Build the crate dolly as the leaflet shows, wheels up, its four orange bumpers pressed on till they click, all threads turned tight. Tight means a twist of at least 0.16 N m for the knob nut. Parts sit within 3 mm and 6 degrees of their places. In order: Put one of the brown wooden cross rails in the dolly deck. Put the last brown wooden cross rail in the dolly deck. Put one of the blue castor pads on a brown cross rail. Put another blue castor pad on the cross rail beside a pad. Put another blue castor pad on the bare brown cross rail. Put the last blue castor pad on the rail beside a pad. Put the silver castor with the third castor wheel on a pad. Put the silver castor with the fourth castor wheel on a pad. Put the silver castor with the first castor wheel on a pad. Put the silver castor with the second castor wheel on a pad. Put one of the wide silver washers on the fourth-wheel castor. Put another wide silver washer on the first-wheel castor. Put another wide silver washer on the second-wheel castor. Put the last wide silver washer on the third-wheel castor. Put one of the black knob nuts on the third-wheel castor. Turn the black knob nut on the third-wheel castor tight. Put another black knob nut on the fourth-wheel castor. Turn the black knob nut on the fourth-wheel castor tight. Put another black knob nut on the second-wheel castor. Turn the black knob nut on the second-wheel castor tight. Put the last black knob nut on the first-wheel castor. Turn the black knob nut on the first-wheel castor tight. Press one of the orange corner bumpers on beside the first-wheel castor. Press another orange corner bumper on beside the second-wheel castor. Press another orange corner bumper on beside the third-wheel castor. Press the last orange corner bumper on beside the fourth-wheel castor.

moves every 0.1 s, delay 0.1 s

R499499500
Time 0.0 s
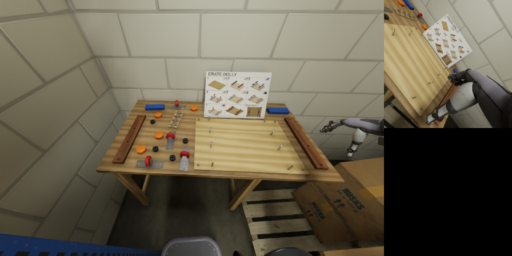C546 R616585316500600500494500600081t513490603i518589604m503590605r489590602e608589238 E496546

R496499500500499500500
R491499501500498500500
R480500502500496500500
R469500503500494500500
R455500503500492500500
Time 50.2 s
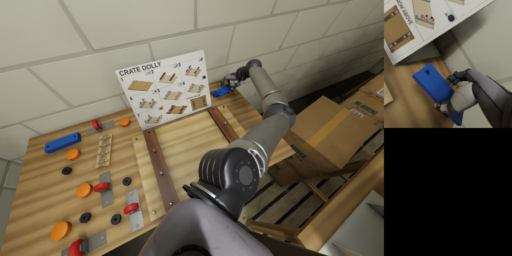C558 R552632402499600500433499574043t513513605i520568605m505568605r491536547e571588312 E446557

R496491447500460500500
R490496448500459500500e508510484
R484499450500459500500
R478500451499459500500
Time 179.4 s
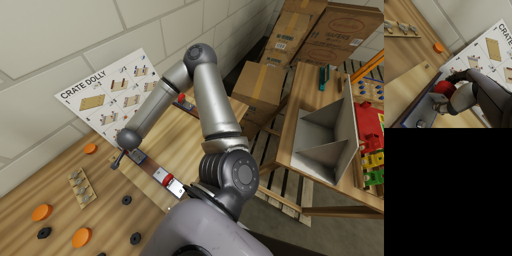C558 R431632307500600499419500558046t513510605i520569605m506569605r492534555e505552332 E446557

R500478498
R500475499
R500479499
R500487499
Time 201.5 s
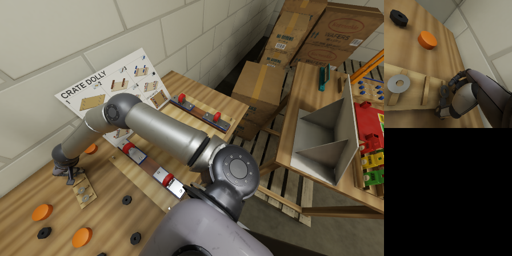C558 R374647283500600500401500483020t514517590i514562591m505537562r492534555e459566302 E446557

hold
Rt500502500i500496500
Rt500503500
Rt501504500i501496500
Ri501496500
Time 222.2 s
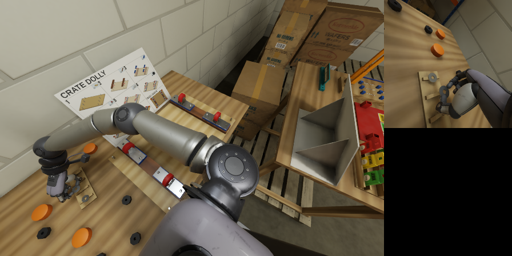C558 R388639267500600500482500402011t515522591i514554592m506537555r492534550e459575304 E446557

hold
hold
R504494502
R509488504m500501499r500501499
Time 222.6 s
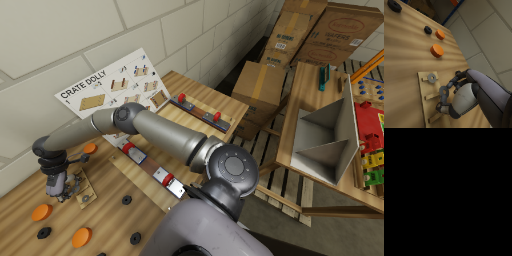C558 R388639267500600500482500402011t515522591i514554592m506537553r492535548e459575304 E446557

R519475510
R529466515
R540461521500500499500
R549463526
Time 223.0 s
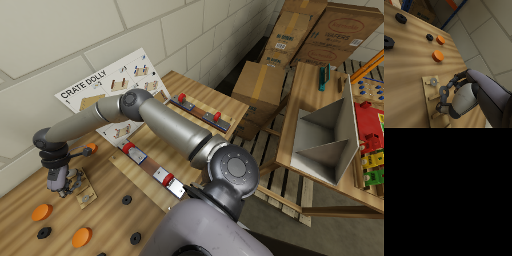C558 R395630271499600500482500402011t515522591i514554592m506538552r492536547e464569311 E446557

R554473529e549477539
R557483530e554485537
R558492531e556491533
R558497531e558495529
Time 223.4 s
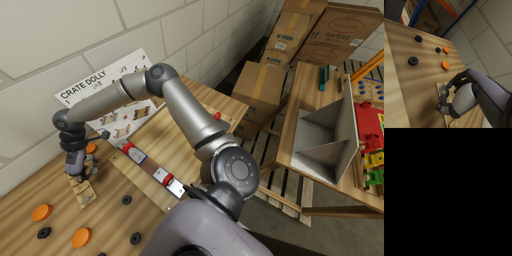C558 R413622282500600500482500402011t515522591i514554592m506538552r492536547e480559324 E446557

R557500531
R555504530
R549511526
R541518521
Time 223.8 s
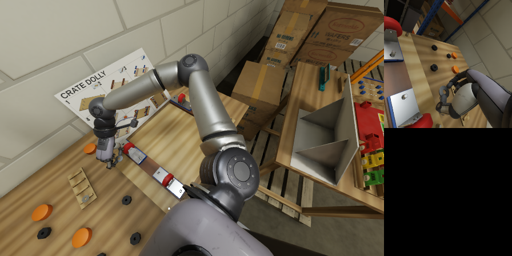C558 R432622293500600500481500402011t515522591i514554592m506538552r492536547e500558333 E446557

R529525514
R518527509
R509524505
R503517502501500500500
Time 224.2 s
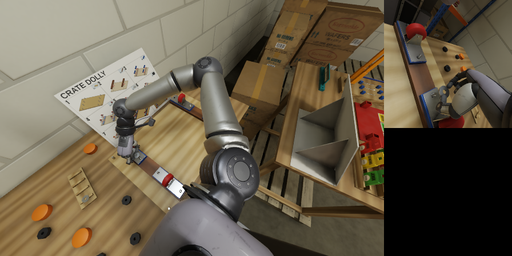C558 R442631298500600500482500402011t515522591i514554592m506538552r492536547e511562336 E446557

R501509500
hold
hold
hold
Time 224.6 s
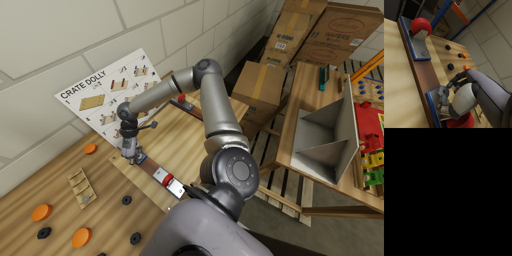C558 R443634298500600500482501402011t515522591i514554592m506538552r492536547e511563336 E446557

hold
hold
hold
R499499498
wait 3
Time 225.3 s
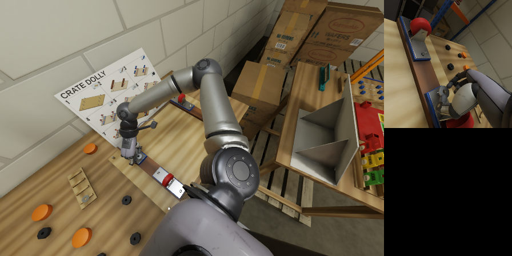C558 R443634298500600501482501402011t515522591i514554592m506538552r492536547e511563336 E446557

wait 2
R500500499
R500502499499500500500
R500504499
R500505499
R500505499
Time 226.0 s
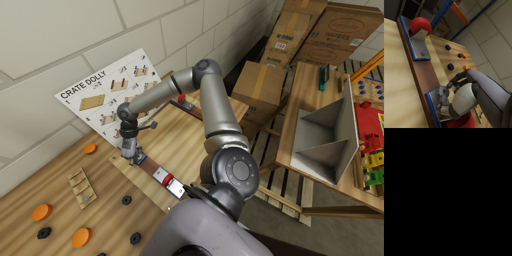C558 R443635298500600500482500402011t515522591i514554592m506538552r492536547e511564336 E446557

R500505499
R500506499
R500506499
R500506499
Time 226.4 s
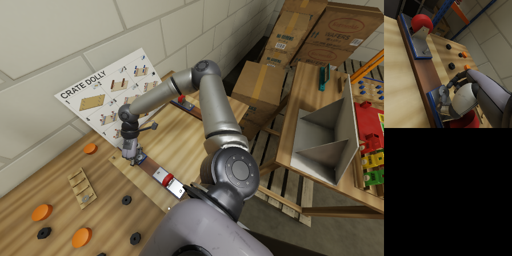C558 R443637298500600500482500402011t515522591i514554592m506538552r492536547e510564336 E446557

R500506499
R500506499
R500504499
R500502499
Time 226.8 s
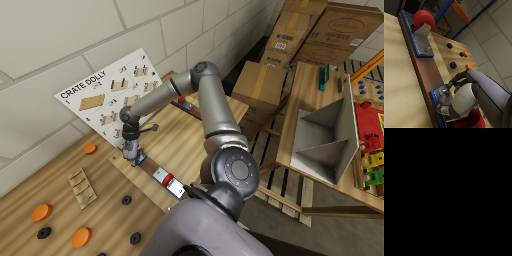C558 R443639298500600500482500402011t515522591i514554592m506538552r492536547e509565336 E446557

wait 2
Rt500502499i501497499
Rt500500501i500499500
Rt500498500i500502500
R500501499t499497500i499503500
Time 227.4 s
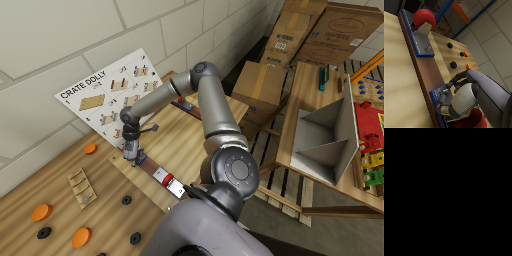C558 R443639298500600500482500402011t515522591i515554592m506538552r492536547e509565336 E446557

Rt499495500i499505500
Rt499493501i499508500m500499502r500499502
Rt499494500i499508500m500499505r500499504
Rm500500506r500500505
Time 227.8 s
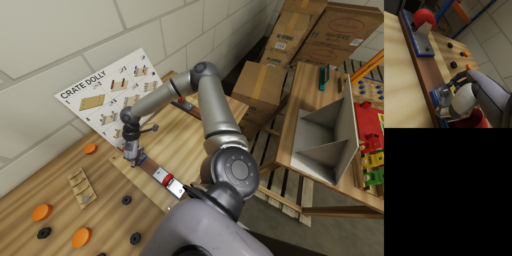C558 R443639298500600500482500402019t514517591i514560592m506537553r492535548e509566336 E446557

Rt500497499i500504500m500500505r500499505
Rt500500499i500502500m500500506r500499505
Rt500503499i500497499m500499504r500499503
Rt500506499i500494499m500500499r500500499
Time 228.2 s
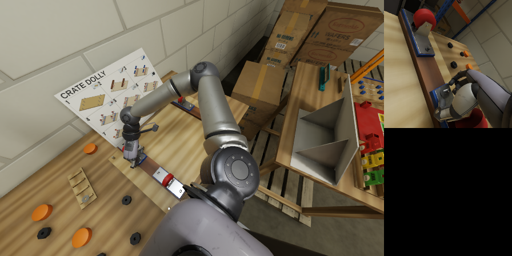C558 R443640298500600500482500402023t513514590i514564591m506537561r492534554e509566336 E446557

R500497499i501494499m500500497
R500492499501500501500
R497483497t500498501i499503501m500500503r500500502
R493473493e501492499
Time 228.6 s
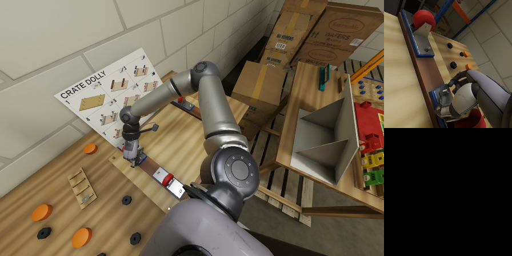C558 R443638298500600500482500402015t513520589i514558590m506537559r492534553e510565336 E446557

R484469487i499503501
R474472479r500500501
R463480470
R453489462
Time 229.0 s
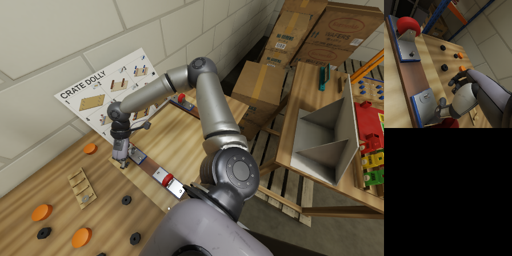C558 R436629293499600500482500402020t513517590i514561591m506537562r492534555e507562335 E446557

R445496456
R441499453
R440502452
R442507452e440513462
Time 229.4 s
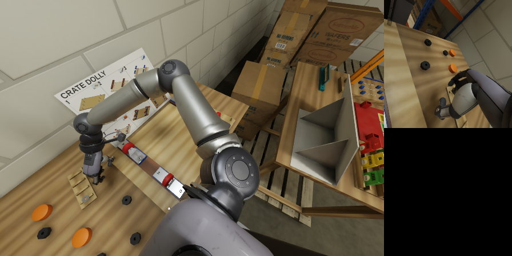C558 R418627279500600500482500402020t513517590i514561591m506537562r492534555e487560328 E446557

R446514455e447520461
R454524461
R464530470
R476533480
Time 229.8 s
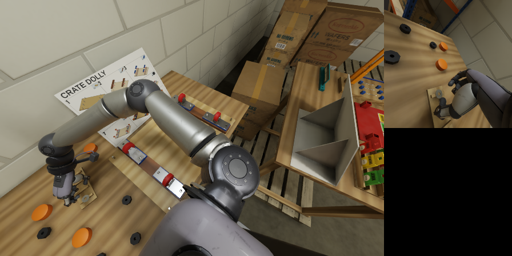C557 R400632264500600500482500402020t513517590i514561591m506537562r492534555e468565315 E446557

R486528488
R494521495
R498512498
R500506500
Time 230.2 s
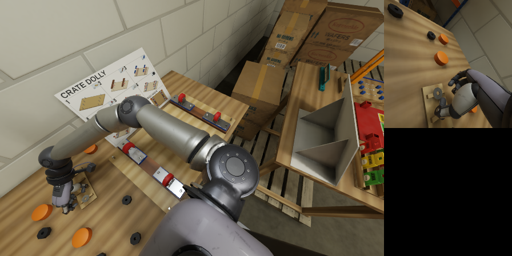C558 R395642260500600500482500402020t513517590i514561591m506537562r492534555e462572308 E446557

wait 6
R501499499
hold
hold
hold
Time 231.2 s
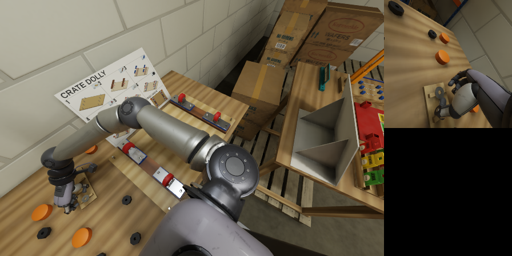C558 R395643260499600500482500402020t513517590i514561591m506537562r492534555e461573308 E446557

R501500500
R501501499500500499500
R502505499
R501510498
R501512499
R501511499
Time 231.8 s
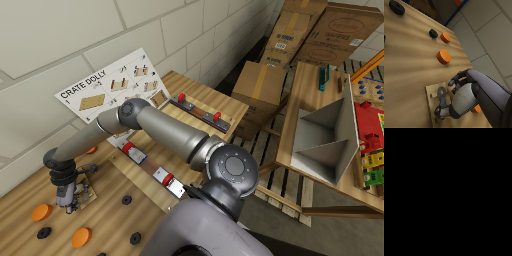C558 R395645260500600500482500402020t513517590i514561591m506537562r492534555e461574307 E446557

R501507500
hold
hold
hold
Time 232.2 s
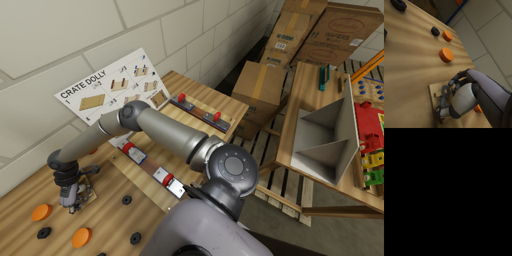C558 R396647260500600500482500402020t513517590i514561591m506537562r492534555e461576307 E446557

Rt501505500i501495500
hold
R500499499
Ri500495500
Rt500502500
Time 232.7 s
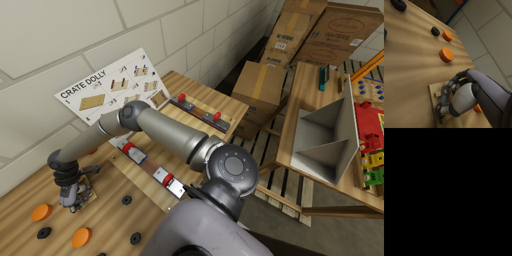C558 R395647260500600500482500402013t514521590i515557591m506537562r492534555e461576307 E446557

Ri500495500
Rt500500499i500499499
Rt500502498i500497498m500500498r500500498
R500499499m500500497
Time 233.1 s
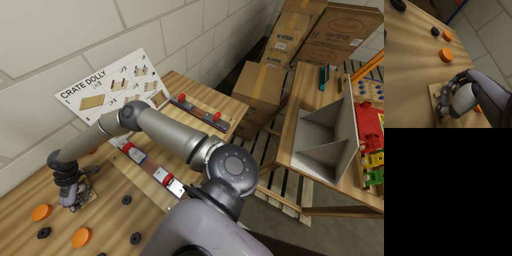C558 R395647260500600500482500402012t514521590i515554591m506537562r492534555e461576307 E446557

R500496499t501505499i501496499r500500497
R500491499i501495499m500500497
R501485499m500500497r500500498
R501481500t500505498i501494498r500500498
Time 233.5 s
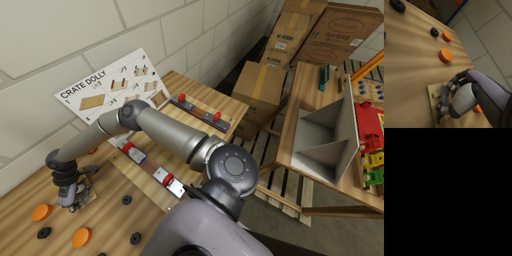C558 R395646260500600500482500402011t515522591i515554592m506537559r492534552e461575307 E446557

R501479499
R500482499m500500497r500500498
R500489499
Rr500500498
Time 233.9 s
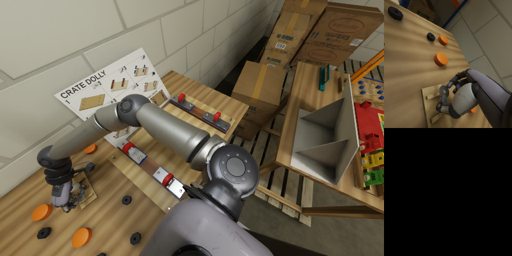C558 R395639260500600500482500402011t515522591i515554592m506537556r492534550e462571308 E446557

Rm500500498r500501498
hold
hold
B497498500
Rm500501499r500501499 B486493500
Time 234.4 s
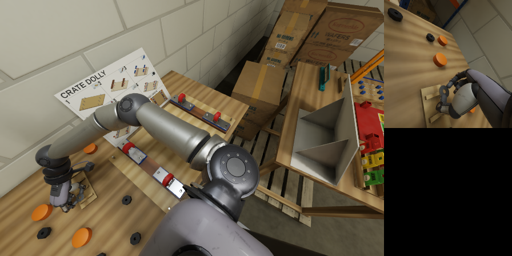C558 R395639260500600500482500402011t515522591i515554592m506537553r492535548e462571308 E446557

B472486500
B459479500
R505497499500500501500 B452475500
B449474501
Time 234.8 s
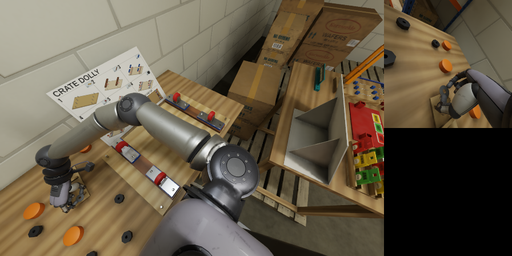C558 R396639260501600500482500402011t515522591i515554592m506538552r492536547e463570308 E446557

B452476501
B460480500
B473486500
B487493500
